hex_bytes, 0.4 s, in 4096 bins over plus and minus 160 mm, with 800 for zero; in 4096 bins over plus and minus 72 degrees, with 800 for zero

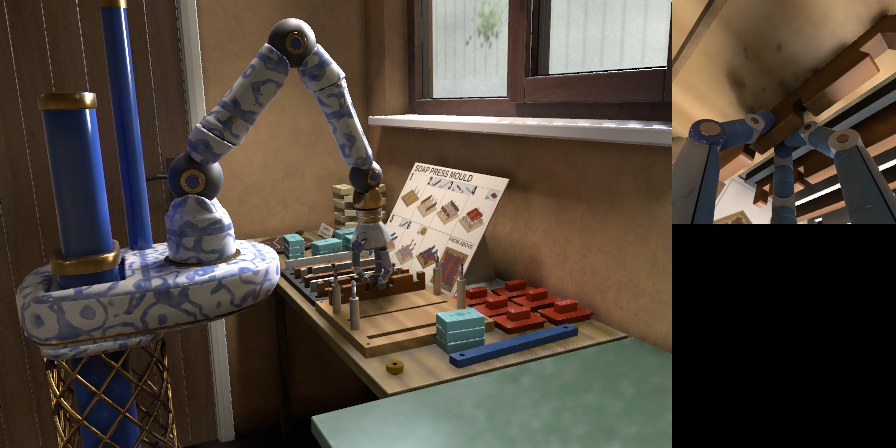R 73 428 1295, 6 100 2, -62 2 78, 8, tips 0 -18 146, 0 7 140, -9 4 145. Base. Camera 468, -1 21 98, 100 4 0

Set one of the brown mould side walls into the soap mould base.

7F27FC8267F8812800D8A8008008008008008007ED7F37FE800800800
